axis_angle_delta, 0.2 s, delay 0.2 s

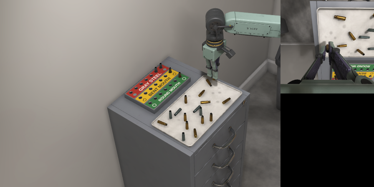R 677 -144 860, 0 0 -100, 0 100 0, 7. Base. Camera -59 950 1998, 54 -50 -68, -74 -66 -10

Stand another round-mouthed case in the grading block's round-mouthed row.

position: 8.3 4.7 0.6; rotation: -0.56 -0.82 0.13 0.2; gripper: 0.5
base: 0.0 0.0 0.0
